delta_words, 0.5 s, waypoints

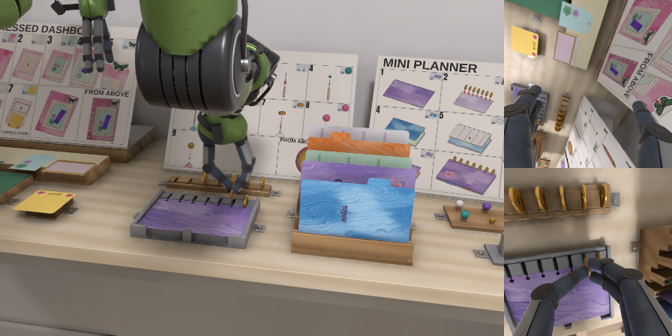R -26 374 906, 17 98 6, 97 -16 -18, 0, tips 0 -7 144, 12 8 146, -12 8 146. L -318 187 1128, 8 100 -3, -5 3 100, 126, tips 0 75 145, 12 -74 147, -12 -74 147. Base. Camera 434, 1 35 94, 100 -3 0

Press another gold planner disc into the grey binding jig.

R left 2 down 24 away 2 tipnear 1 ccw 4 tipright 4t500527483i500477487m500477487 L left 1 B500501500
